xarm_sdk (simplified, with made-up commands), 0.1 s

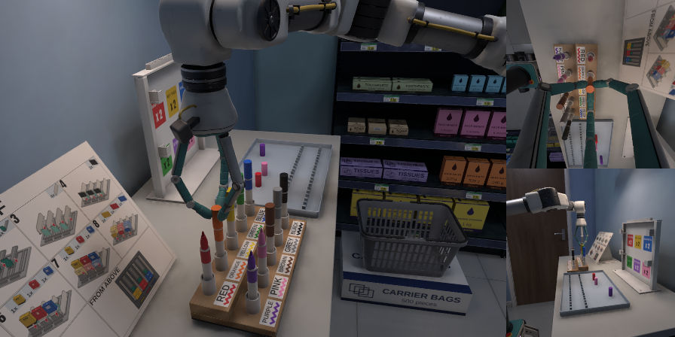R 632 125 158, 0 0 -100, 85 -53 0, 11, tips 0 -13 198, 10 5 198, -10 6 197. Base. Camera 450 578 487, 22 -86 -46, -97 -24 -3
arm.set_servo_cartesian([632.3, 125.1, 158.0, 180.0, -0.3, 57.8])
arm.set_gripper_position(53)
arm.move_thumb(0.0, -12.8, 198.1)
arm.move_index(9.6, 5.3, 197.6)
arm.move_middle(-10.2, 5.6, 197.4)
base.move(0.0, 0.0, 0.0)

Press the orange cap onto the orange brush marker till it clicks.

arm.set_servo_cartesian([632.1, 124.7, 161.4, 180.1, -0.1, 57.8])
arm.move_thumb(0.0, -13.9, 198.1)
arm.move_index(10.6, 5.9, 197.6)
arm.move_middle(-11.2, 6.1, 197.4)
